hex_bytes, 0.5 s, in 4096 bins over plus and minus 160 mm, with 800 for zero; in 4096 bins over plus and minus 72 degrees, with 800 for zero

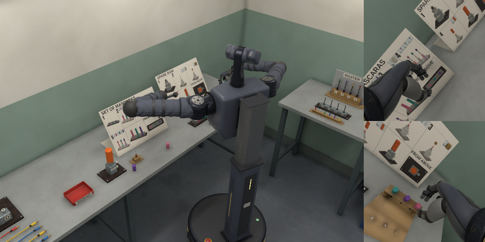R 316 1367 2325, 0 100 0, -76 0 65, 29, tips 15 24 124, 24 69 125, 6 69 125, -10 40 67, -21 39 60. L -151 1325 1889, 1 100 0, 45 0 -89, 31, tips 15 -24 125, 24 -70 125, 7 -70 125, -10 -41 66, -22 -39 60. Base. Camera 1494, 0 59 81, 100 0 0

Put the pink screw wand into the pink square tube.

7FD7FE95E800800800B36800800800800800800800800800800800800800800800800800800800800800ADF800800800800800800800800800800800800800800800800800800
